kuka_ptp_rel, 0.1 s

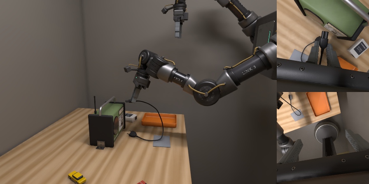R joints 137 -2 -117 75 -77 52 162, 523 -39 501, 0 0 -100, 0 -100 0, 110. L joints 47 -3 -6 73 -32 -105 64, 700 191 193, 32 14 -94, 46 -89 2, 19. Torso joints 814. Camera 410 1029 444, 29 -93 -23, -95 -30 0

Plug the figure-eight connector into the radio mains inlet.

L: PTP_REL {A1 -0.15, A2 -0.11, A3 0.18, A4 -2.05, A5 -1.22, A6 2.48, A7 -2.54}
L: GRIP(0.0)
